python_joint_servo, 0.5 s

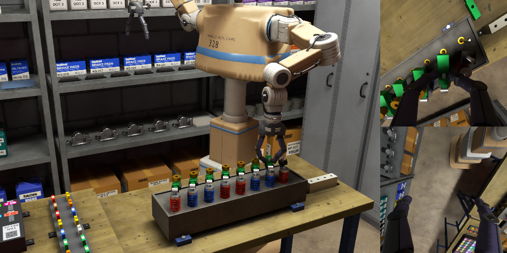R joints -12 146 32 111 -72 53 52, 311 -355 1334, 0 0 -100, 0 100 0, 126, tips 0 -74 146, 0 74 147. L joints 83 60 -105 90 -69 -4 70, 363 446 980, 0 0 -100, -64 77 0, 16, tips 0 17 145, 0 -16 146. Torso joints 673. Base. Camera 1452 1135 1582, -66 -66 -35, -71 71 0
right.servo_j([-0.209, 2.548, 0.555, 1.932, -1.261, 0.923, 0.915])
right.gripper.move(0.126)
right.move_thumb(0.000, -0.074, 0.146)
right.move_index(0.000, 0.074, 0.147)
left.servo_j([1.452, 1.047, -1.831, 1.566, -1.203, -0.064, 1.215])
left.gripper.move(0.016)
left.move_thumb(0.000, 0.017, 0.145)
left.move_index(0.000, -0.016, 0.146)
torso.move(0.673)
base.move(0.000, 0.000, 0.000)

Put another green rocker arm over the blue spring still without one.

left.servo_j([1.449, 1.043, -1.832, 1.562, -1.201, -0.064, 1.214])
left.gripper.move(0.021)
left.move_thumb(0.000, 0.021, 0.146)
left.move_index(0.000, -0.019, 0.146)
